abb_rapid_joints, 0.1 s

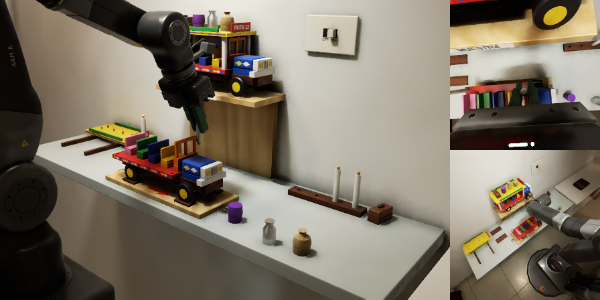R joints 0 6 107 0 42 1, 458 -67 955, 41 0 -91, -2 -100 0, 11. Torso joints 334. Base. Camera -253 -732 1222, 73 61 -32, 64 -77 1
MoveAbsJ [0.2,6.0,107.3,-0.2,42.4,1.0], vmax, fine, tool0;
g_MoveTo 10.8;
Set_torso [333.6];
Set_base [0.0,0.0,0.0];

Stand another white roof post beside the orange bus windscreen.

MoveAbsJ [-0.2,7.1,108.1,-0.3,41.2,1.4], vmax, fine, tool0;
g_MoveTo 0.0;
Set_base [0.1,-0.1,0.0];
